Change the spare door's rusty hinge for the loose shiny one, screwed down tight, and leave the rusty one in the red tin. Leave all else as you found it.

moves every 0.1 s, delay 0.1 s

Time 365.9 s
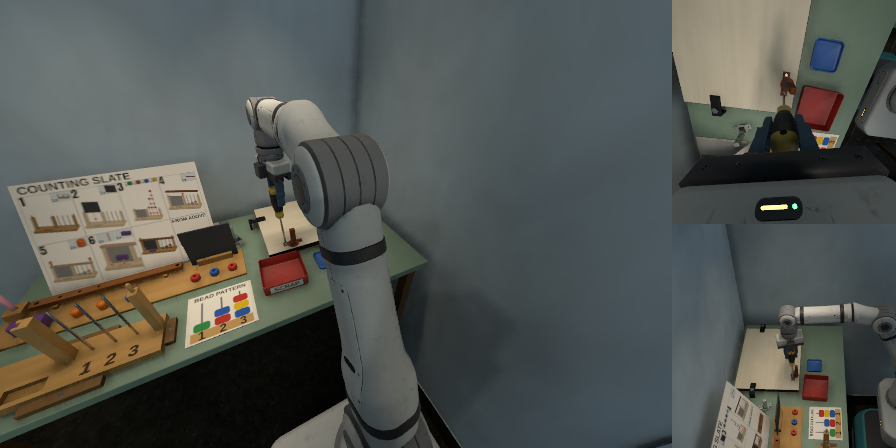C535 R458585395500600498562499422031e499532313

R500496500501545500500
R500498501501556500500
R500499501500558500500
R501499500500559500500
R501500500500559500500
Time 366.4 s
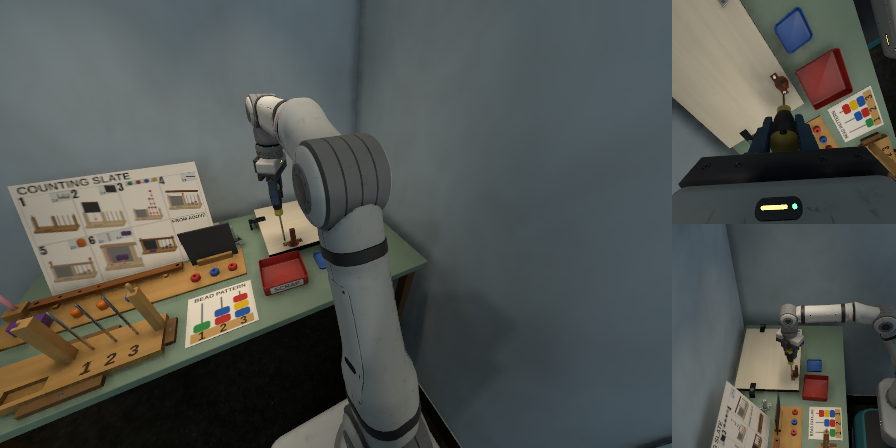C535 R458584395498600500483500401031e500531312

R501500500500559499500
R500500500499558500500
R500499500500558500500
R501499500500559500500
R501499500500559500500
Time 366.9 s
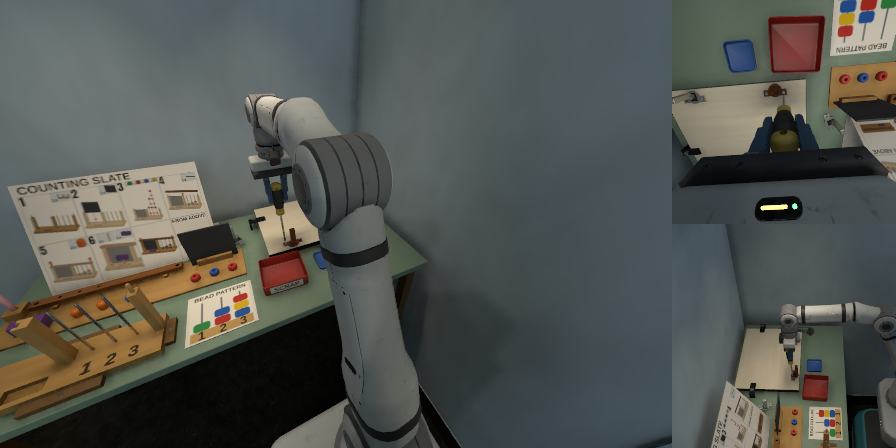C535 R459584396499600501405500468031e500531311

R501500500500559500500
R501500500500559499500
R500500499500559499500
R500500499500559500500
R500499499500558500500
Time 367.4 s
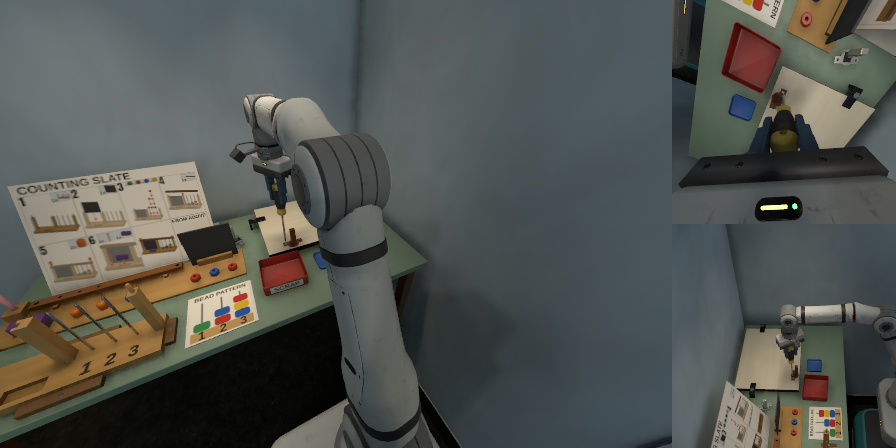C535 R459584395501600501434500575031e500531311

R501499499500558500500
R500500499500559500500
R500500499500559499500
R500500500500559499500
R500500500500559499500
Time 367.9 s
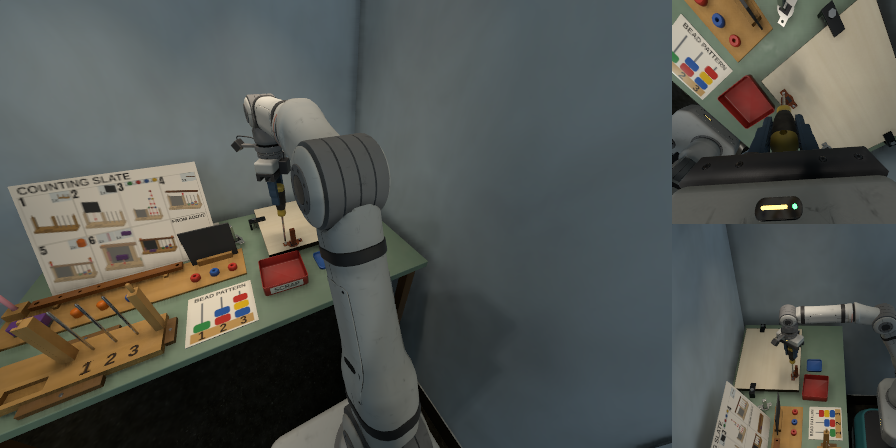C535 R459584395502600499534500594031e499531312

R500501500500555500500
R499505500500535500500
R500508500
R500506499500502500500
hold
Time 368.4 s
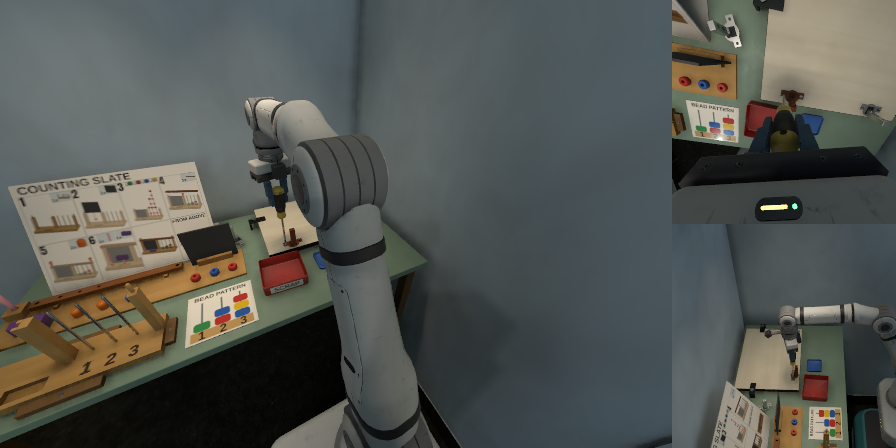C535 R459585395501600499577500564031e499531313

hold
hold
R500504501500477500500
R500504501500453500500
R500504501500443500500
R500504501500442500500
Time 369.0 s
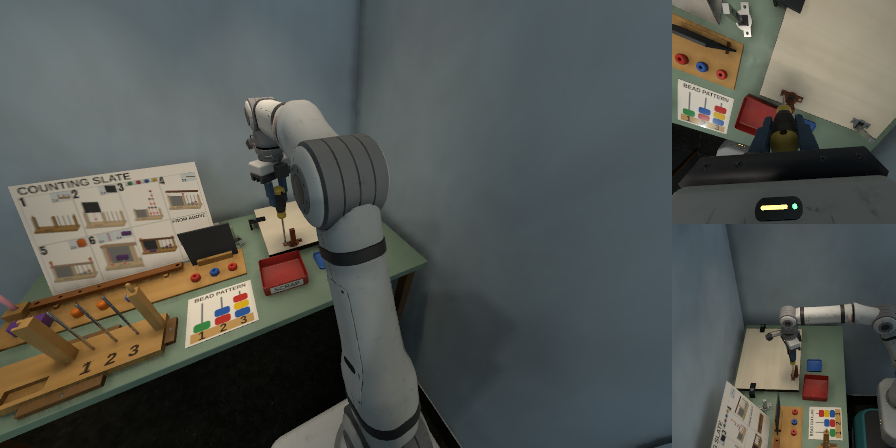C535 R459585395501600499544500590031e499531312

R500504501500442501500
R500504501500442501500
R500504501500442500500
R500504502500441500500
R500504502500441500500
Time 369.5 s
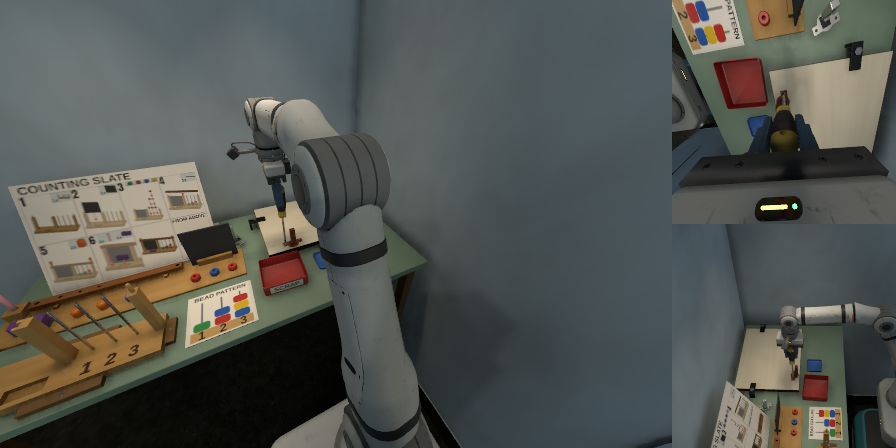C535 R459585395501600501455500589031e500531312

R500504502500442501500
R499504501501442500500
R499504501501442500500
R499504501501442500500
R500504502500442501500
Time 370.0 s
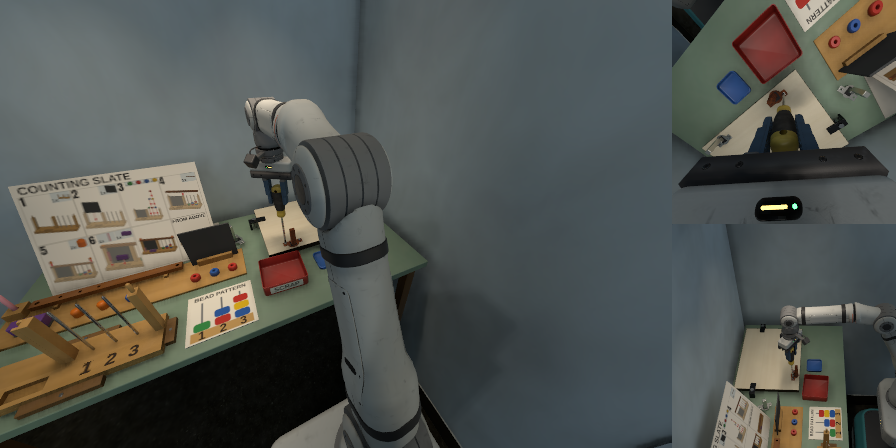C535 R459585395500600501400500495031e500531312

R499504501500442501500
R499504501501441501500
R499504501501441501500
R499504501501442501500
R499504501501442501500
